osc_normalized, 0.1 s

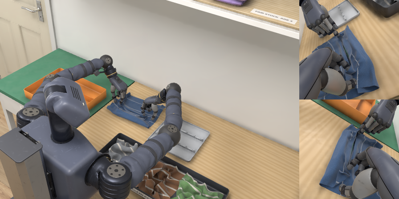R 614 42 43, -17 0 -99, -3 100 0, 22, tips 15 21 125, 15 73 125, 6 43 74, -10 40 66, -21 39 59. L 598 246 44, -17 -2 -98, -10 99 0, 5, tips 15 -35 124, 16 -67 125, 7 -43 71, -9 -41 63, -21 -39 57. Camera -437 -707 1183, 64 45 -62, 61 -79 5

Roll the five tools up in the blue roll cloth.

[0.002, -0.004, 0.038, 0.000, 0.000, 0.000, 0.53, 0.000, 0.000, 0.000, 0.000, 0.000, 0.000, 0.000, 0.000, 0.000, 0.000, 0.000, 0.000, 0.000, 0.000, 0.000, -0.003, 0.007, 0.035, 0.000, 0.000, 0.000, 0.55, 0.000, 0.000, 0.000, 0.000, 0.000, 0.000, 0.000, 0.000, 0.000, -0.006, -0.005, -0.006, 0.000, 0.000, 0.000]
